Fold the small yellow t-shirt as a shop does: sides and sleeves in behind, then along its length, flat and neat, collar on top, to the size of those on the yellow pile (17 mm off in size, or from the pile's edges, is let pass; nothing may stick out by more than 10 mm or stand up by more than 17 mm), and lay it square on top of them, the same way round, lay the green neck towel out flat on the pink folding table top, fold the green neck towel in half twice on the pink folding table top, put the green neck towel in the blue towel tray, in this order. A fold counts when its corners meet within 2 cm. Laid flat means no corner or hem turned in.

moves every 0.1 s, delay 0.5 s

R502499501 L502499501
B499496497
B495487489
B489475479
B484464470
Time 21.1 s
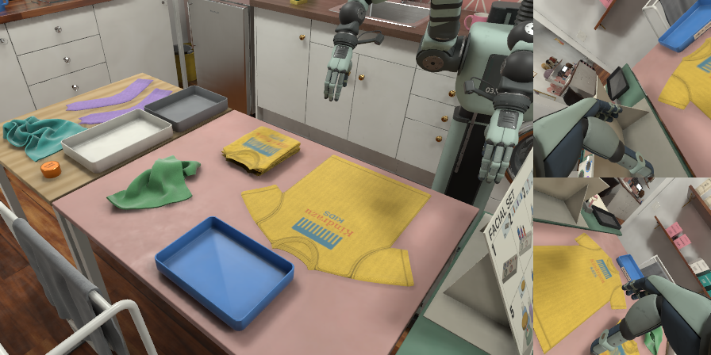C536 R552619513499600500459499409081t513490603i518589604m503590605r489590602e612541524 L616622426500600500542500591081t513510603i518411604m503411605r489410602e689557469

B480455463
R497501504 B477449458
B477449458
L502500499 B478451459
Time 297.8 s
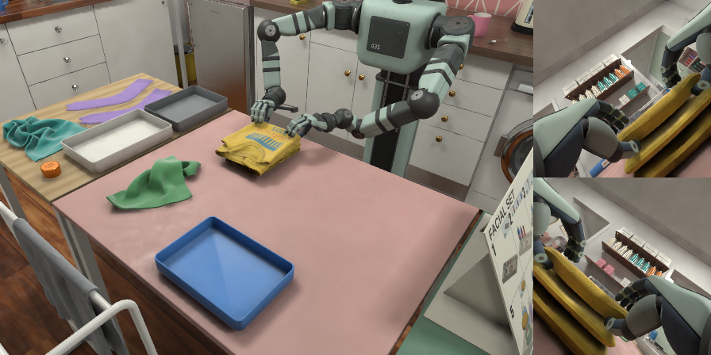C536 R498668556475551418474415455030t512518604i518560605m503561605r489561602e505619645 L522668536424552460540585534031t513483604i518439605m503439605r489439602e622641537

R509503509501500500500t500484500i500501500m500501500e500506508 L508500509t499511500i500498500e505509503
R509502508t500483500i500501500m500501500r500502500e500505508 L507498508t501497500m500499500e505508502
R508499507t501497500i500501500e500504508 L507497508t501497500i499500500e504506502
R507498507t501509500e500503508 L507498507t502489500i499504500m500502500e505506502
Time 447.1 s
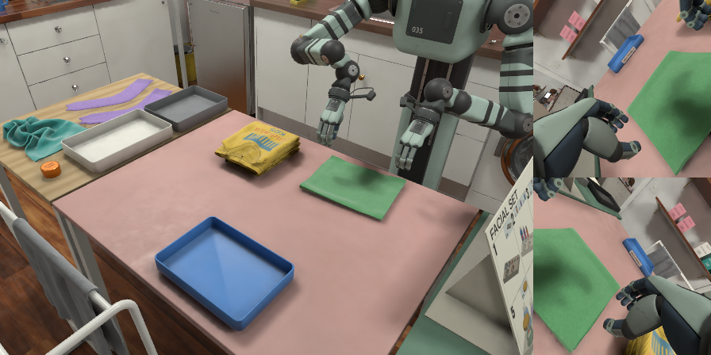C536 R550658512498600495448495415034t512517604i518563605m503563605r490563602e534618592 L595657481497600496564505577033t512483604i518437605m503437605r489437602e681644510

Le495495491
Le493495489
L501499501500501500500e493494488
hold
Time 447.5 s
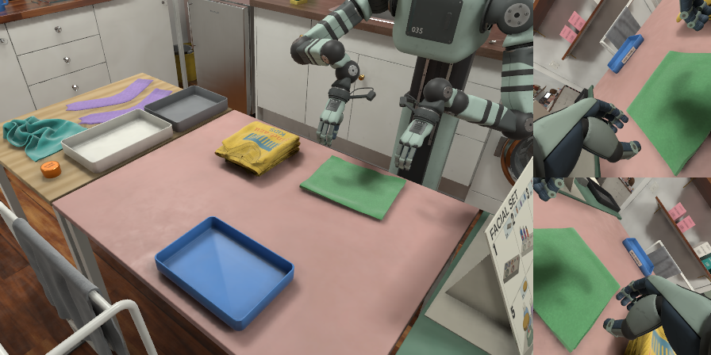C536 R550658512498600495448495415034t512517604i518563605m503563605r490563602e534618592 L594657481497600496564505577033t512483604i518437605m503437605r489437602e681642506

L501500501500500500500
hold
hold
L500499501
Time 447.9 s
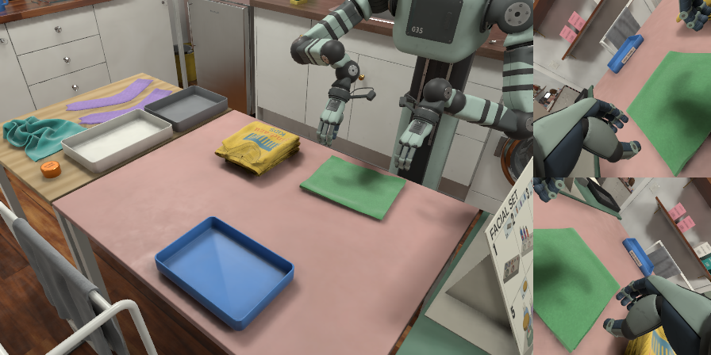C536 R550658512498600495448495415034t512517604i518563605m503563605r490563602e534618592 L594657481497600496564505577033t512483604i518437605m503437605r489437602e681641505

L497498500499500501500
L492495500497501502500
L487492500495502504500
L481489501493503506500
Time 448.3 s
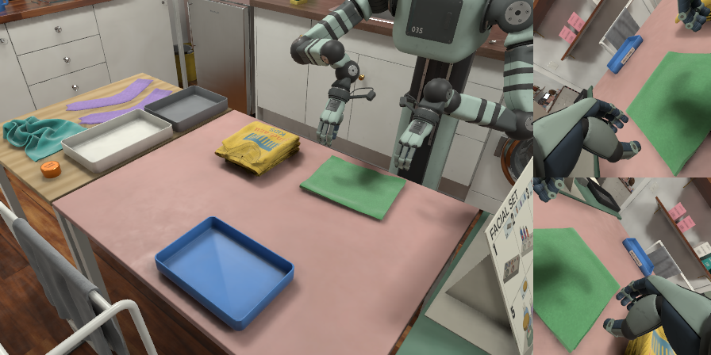C536 R550658512498600495448495415034t512517604i518563605m503563605r490563602e534618592 L594657481497600496564505577033t512483604i518437605m503437605r489437602e680639501

L475487503492505508500e493494490
L470485505492507510500e492493489
L467485509492509511500e490489485
L466486515493511512500e489485482
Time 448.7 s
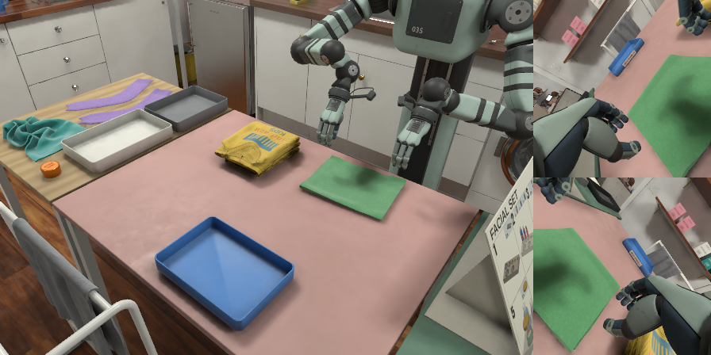C536 R550658512498600495448495415034t512517604i518563605m503563605r490563602e534618592 L592656481494600493565509576033t512483604i518437605m503437605r489437602e679639500

L467490520495514512500e489483482
L470495525497516510500e490480481
L476503529501517507500e490477480
L482510530505518504500e489474479
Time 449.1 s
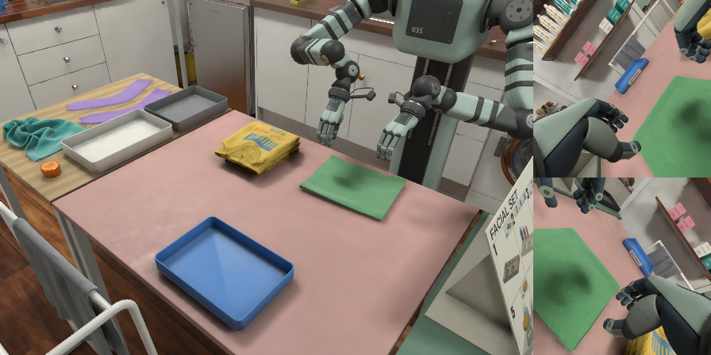C536 R550658512498600495448495415034t512517604i518563605m503563605r490563602e534618592 L577649482479596481569529566033t512483604i518437605m503437605r489437602e675633492

L489515527508516500500e487472480
L495518522510512496500e484469482
L500519515511508492500e481467484
L505519508510504489500e479465486
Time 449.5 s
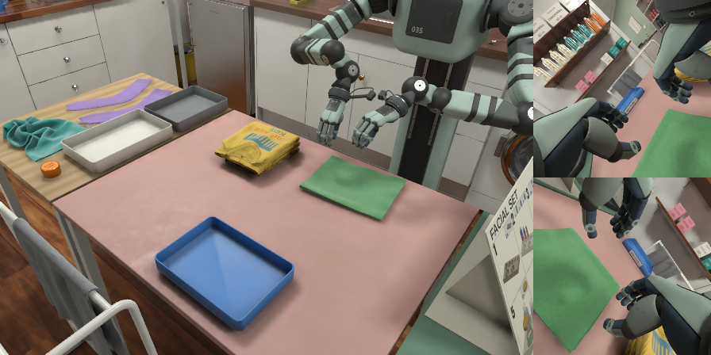C536 R550657512498600495448495415034t512517604i518563605m503563605r490563602e534618592 L563647492461591484577542548033t512483604i518437605m503437605r489437602e670623483

L509519498509500487500e479464488
L512516488507495486500e480463490
L515512479505491486500e482464493
L517508472503488487500e484463495
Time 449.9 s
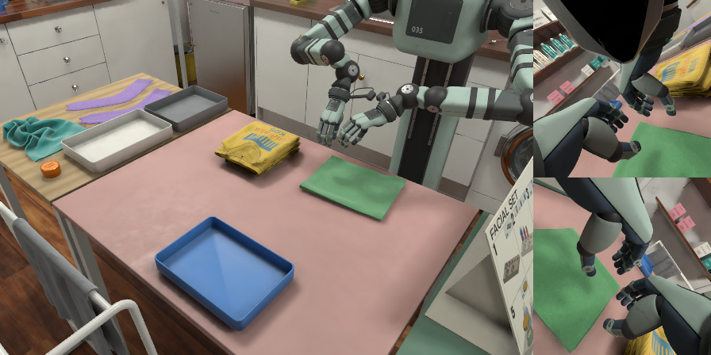C536 R550657512498600495448495415034t512517604i518563605m503563605r490563602e534618592 L560655502464593503587532538033t512483604i518437605m503437605r489437602e663610475

L519504466501486487500e486465497
L518499463499485489500e487467500
L518495463498484491500e489468501
L517493464497484492500e490473503
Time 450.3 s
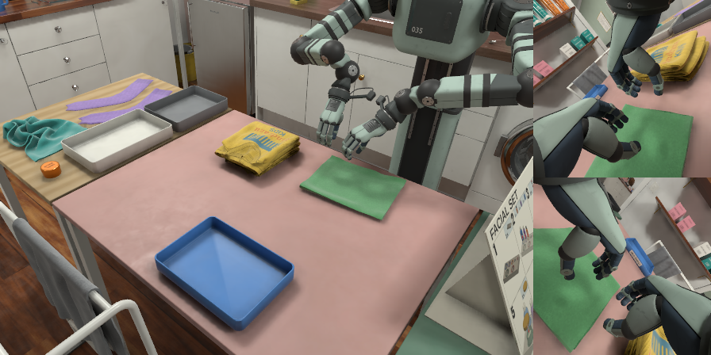C536 R550658512498600495448495415034t512517604i518563605m503563605r490563602e534618592 L565663497483598512589510545033t512483604i518437605m503437605r489437602e655594470

L516491468496485494500e492478503
L514490474496488496500e495483502
L510491480497490497500e496487503
L507494486498493498500e496492502
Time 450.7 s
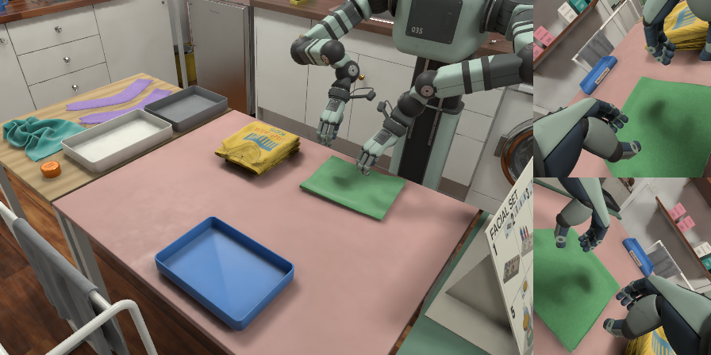C536 R550658512498600495448495415034t512517604i518563605m503563605r490563602e534618592 L573664483496599511578497562033t512483604i518437605m503437605r489437602e651583469

L504496493e498495501
L502498499499499500500e499498501
Le499503500
L501500501500500500500
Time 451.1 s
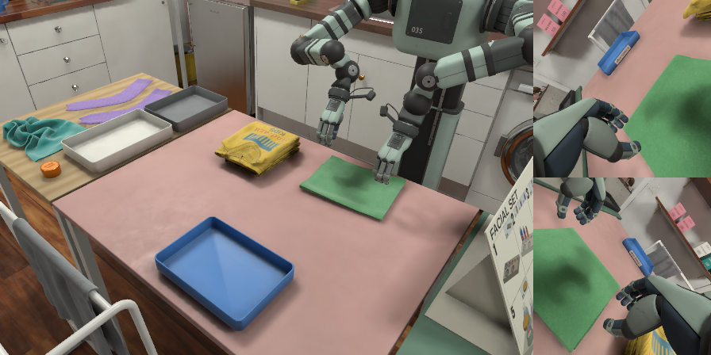C536 R550658512498600495448495415034t512517604i518563605m503563605r490563602e534618592 L580659468503600505562494578033t512483604i518437605m503437605r489437602e648571470

hold
Re497496498
Re490485497
Re486476496
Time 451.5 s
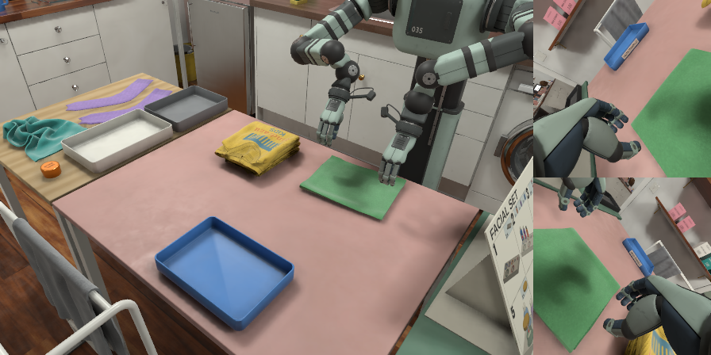C536 R550658512498600495448495415034t512517604i518563605m503563605r490563602e534618592 L581659467503600504559495580033t512483604i518437605m503437605r489437602e647570471

Re486472495
Re487471495
Re489472494
Re492473493
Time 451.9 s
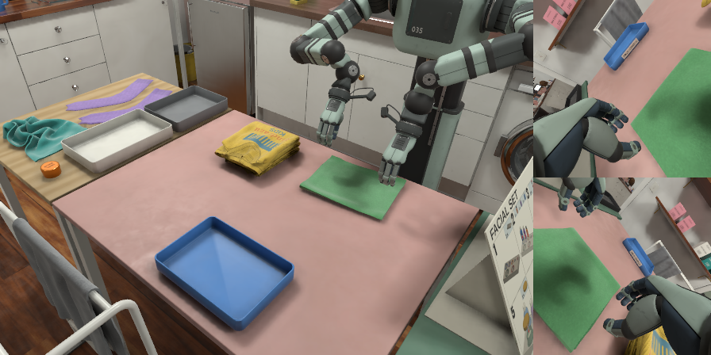C536 R550658512497600495448495415034t512517604i518563605m503563605r490563602e532615591 L581659466503600504560495580033t512483604i518437605m503437605r489437602e648570470

Re493472492
Re494470491
Re497472490
R502499501e498472489
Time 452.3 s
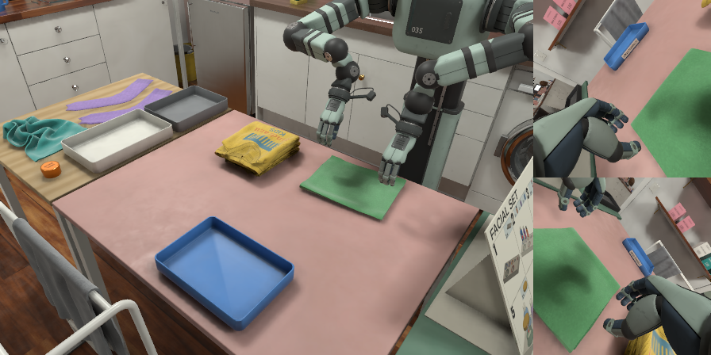C536 R549658512497600495448494415034t512517604i518563605m503563605r490563602e527606590 L581659467503600504560495580033t512483604i518437605m503437605r489437602e648570470

Re501472488
Re502470487
Re505471487
R501499500e506472486
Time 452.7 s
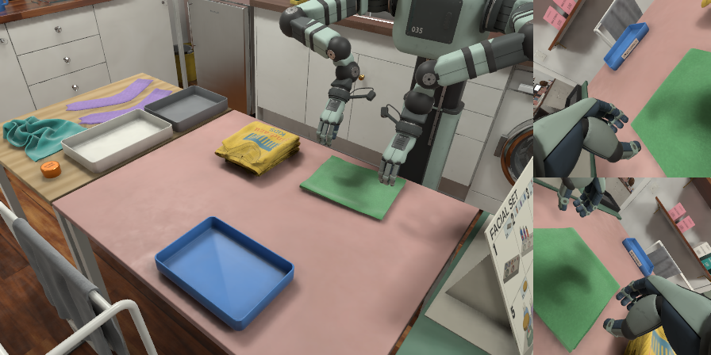C536 R549658512497600495448494415034t512517604i518563605m503563605r490563602e524593587 L581659467503600504560495580033t512483604i518437605m503437605r489437602e648570470

Re506476486
hold
hold
hold
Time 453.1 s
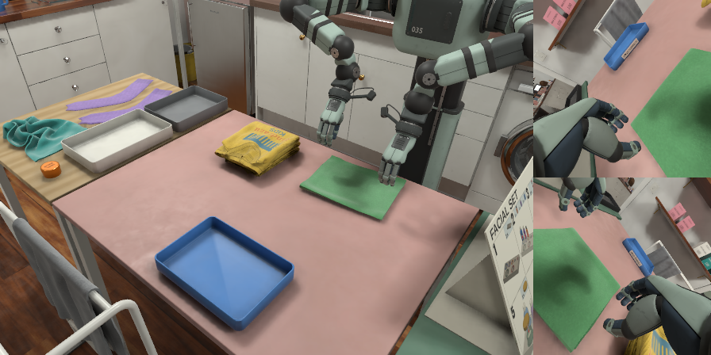C536 R550658512497600495448494415034t512517604i518563605m503563605r490563602e524578580 L581659467503600504560495580033t512483604i518437605m503437605r489437602e648570470

R500500500
R497500494501501499500 L499502500
R494501488503501498500 L498504498501499499500
R491502483503501498500 L498506497
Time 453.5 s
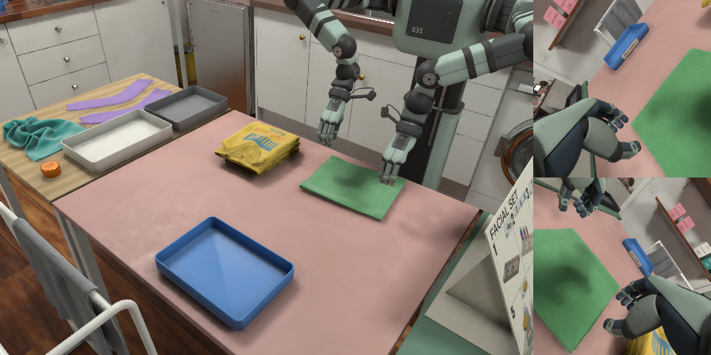C536 R550657512497600495448494415034t512517604i518563605m503563605r490563602e526571577 L581659466503600504560495580033t512483604i518437605m503437605r489437602e648570470

R490503481503502498500 L497507497502499499500
R490506481504502498500 L497509497
R490507481504502498500 L497510497501499499500
R491509481503502498500 L497511497501499499500
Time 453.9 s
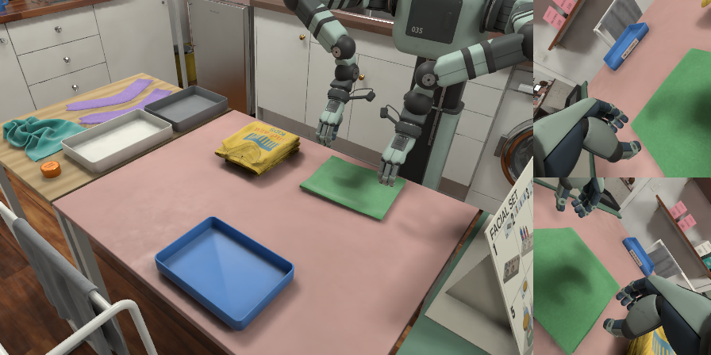C536 R549658510498600496447496415034t512517604i518563605m503563605r490563602e526571576 L580660466503600505559494580033t512483604i518437605m503437605r489437602e647571471

R491511483502501499500 L498511497501499500500
R492513485502501499500 L498512498501499500500
R493513487502501499500 L498512498
R494513490502500499500 L499512499
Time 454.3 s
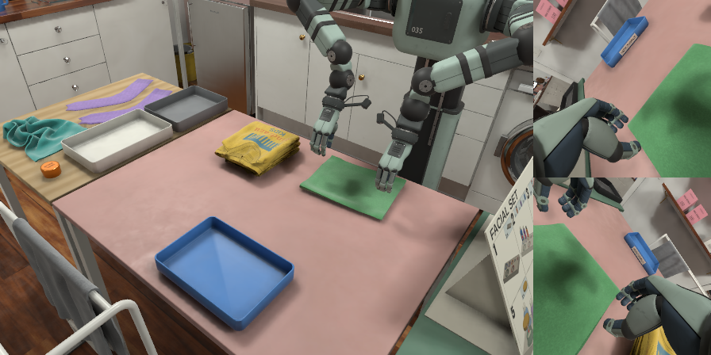C536 R543661500502600503445504417034t512517604i518563605m503563605r490563602e529572570 L579664464505600507558491581033t512483604i518437605m503437605r489437602e645574472

R495514492501500499500 L499512499
R496516494 L499512499
R498517495500500500500 L500512500500500500500
R498516497 L501511501
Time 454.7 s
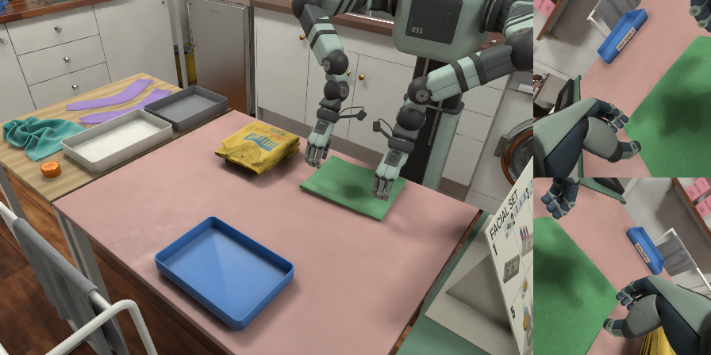C536 R540666494504600506443508418034t512517604i518563605m503563605r490563602e532575565 L577669463506599509557490582033t512483604i518437605m503437605r489437602e643576472

R499514498500500500500 L500508501
R500508500 L500504500
R501502501500500500500
Re500505501 L501499501
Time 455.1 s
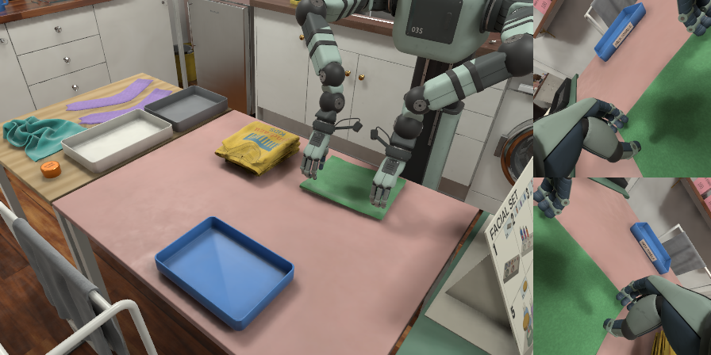C536 R538674490505600508444510418034t512517604i518563605m503563605r490563602e535581561 L577675462506599509557489582033t512483604i518437605m503437605r489437602e641581473

hold
hold
hold
hold
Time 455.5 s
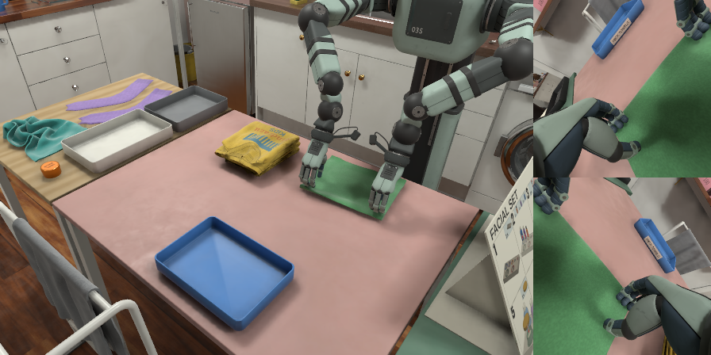C536 R537678489505599509444510418034t512517604i518563605m503563605r490563602e537584560 L576678462506599509557489582033t512483604i518437605m503437605r489437602e641582474

R500499500
R499499500 L500499500
R499499499 L499499499
R499499499 L499500499
R499499499 L499500498
R499499499 L499499498
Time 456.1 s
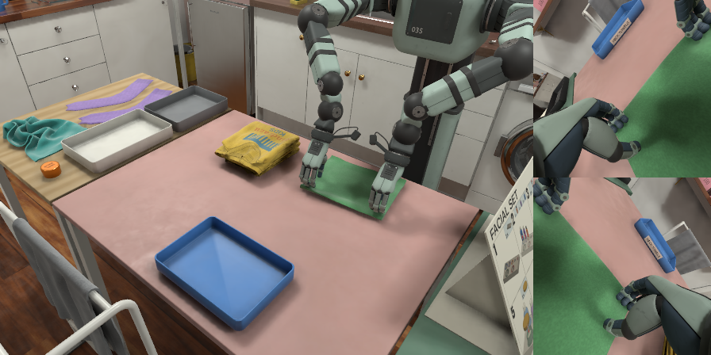C536 R537678489506599509444510418034t512517604i518563605m503563605r490563602e536585560 L576678462506599509557490582033t512483604i518437605m503437605r489437602e641582474

R499500498 L499499499
R499500498 L499499499
R500499498 L499499498
R500499499 L499499498
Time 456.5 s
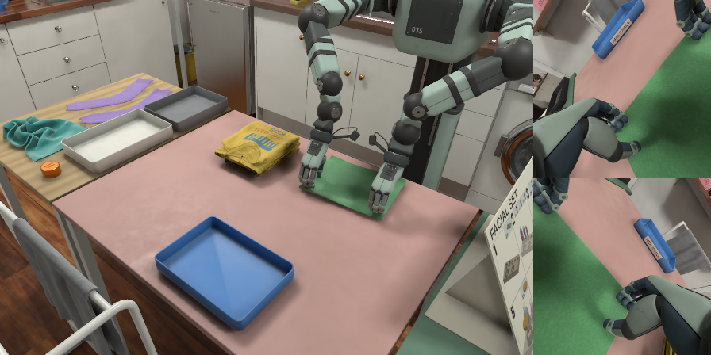C536 R536678488505599509444510418034t512517604i518563605m503563605r490563602e537585560 L576678461506599509557489582033t512483604i518437605m503437605r489437602e640583474

R499499499 L499500498
R498499499 L499500499
R499500499 L500499499
R500500499 L500499499
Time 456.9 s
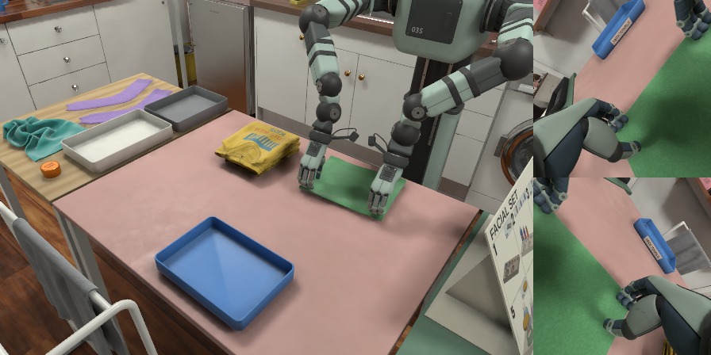C536 R536678487506599509444510418033t512517604i518563605m503563605r490563602e537585559 L575678460506599509557490582033t512483604i518437605m503437605r489437602e640583474

hold
hold
hold
hold
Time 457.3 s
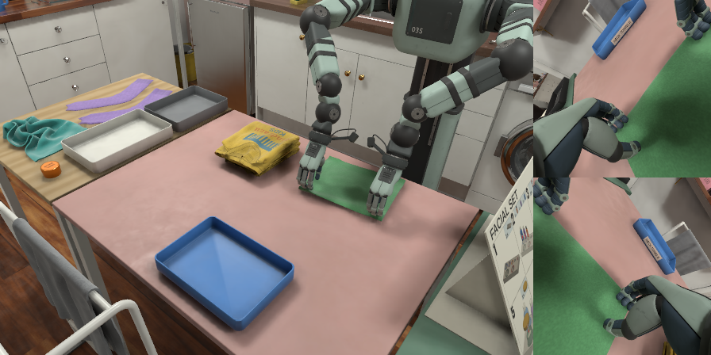C536 R535678486505599509444510418033t512517604i518563605m503563605r490563602e538585559 L574678459506599509557490582033t512483604i518437605m503437605r489437602e639583474

hold
R500499502
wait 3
R501490501499499500500t501499500 L502490502499501501500t500501500i500499500
R502482501498497501500t501498500i500501500m500501500r500501500 L503482503498502501500t500502500m500499500r500499500
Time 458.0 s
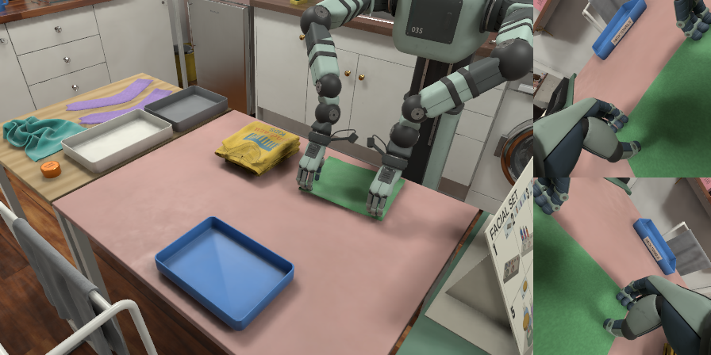C536 R535678486506599509444510418033t512517604i518563605m503563605r490563602e538586558 L574678459506599509557490582033t512483604i518437605m503437605r489437602e639583475

R502480500498496502500 L503480504498502501500
R503482500498496501500t500499500 L503482504498503501500
R503486500499495501500 L504486504499504501500
R503489499499494501500 L505489504499505501500
R504490498499494500500 L506490505499506501500
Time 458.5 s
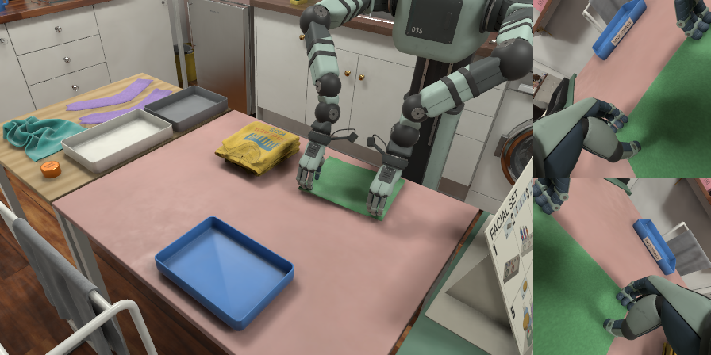C536 R535676486505600508444510418034t512517604i518563605m503563605r490563602e537584559 L574676459505600508557490581033t512483604i518437605m503437605r489437602e640582474

R505490498499494500500 L506490506499507501500e510496494
R505490498499493501500 L507491506499508501500
R506491498498492501500t500499500i500501500m500501500r500501500 L507491507499509501500i500499500m500499500r500499500
R506492497498492500500 L507491508499510501500
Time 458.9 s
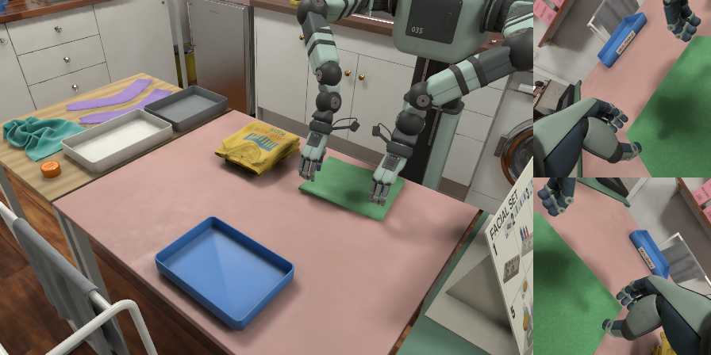C536 R536669486503600506450506414036t513515604i518564605m503564605r490564602e535579561 L575669460504600505561493579036t512485604i518437605m503436605r489436602e643576472

R506492497499491500500 L508492508500511501500
R508492496499490500500 L509493508500512501500
R509493496499490500500 L510493508499513501500
R510493495499490500500 L509493509499514501500
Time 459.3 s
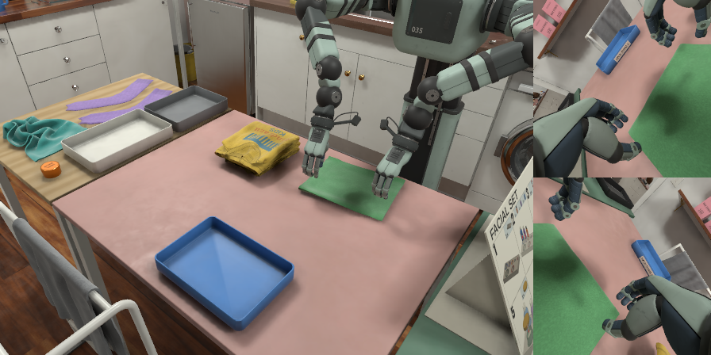C536 R537665484501600505458505409036t513515604i518564605m503564605r490564602e534576562 L578665462503600503569496572036t512485604i518437605m503436605r489436602e648573470

R510493495499490500500 L509493510500515501500t501501500
R510494495499489500500e501503498 L510494510500515501500
R511494495499488500500 L510494510500515500500
R511494494499489500500 L510494510500515500500
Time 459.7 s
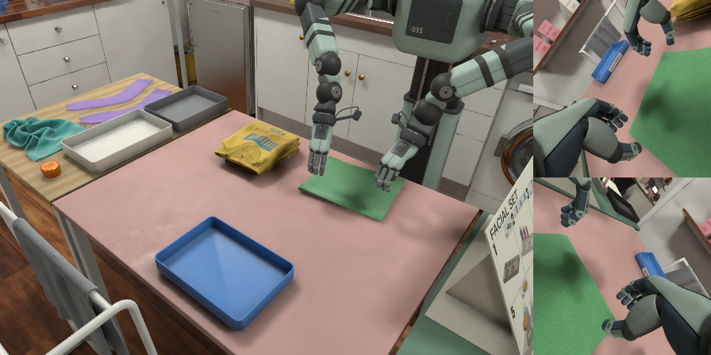C536 R540661482500600503473503404038t513514604i518564605m503565605r489565602e534573563 L582662466502600502582497557037t512485604i518436605m503435605r489435602e657569468

R510494494499489500500 L509494509500515501500
R511494494499488500500 L510495510500515501500e515502498
R512494494499488500500 L509494510500514500500
R512494493500488500500 L508494509500513500500
